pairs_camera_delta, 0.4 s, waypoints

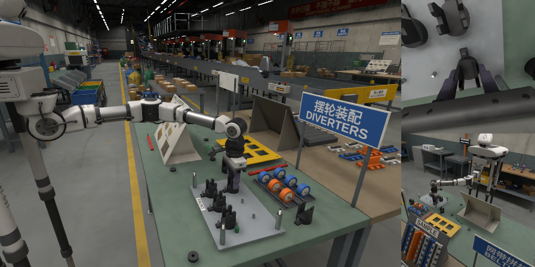R 125 189 856, 1 93 37, -30 -35 89, 42. Base. Camera 534, -1 -93 -36

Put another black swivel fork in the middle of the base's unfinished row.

position x=+0 y=-14 z=-5 rotation rx=-0.1 ry=+0.0 rz=+0.0 grip=+5 | base forward=+0 left=+0 turn_left=+0.0
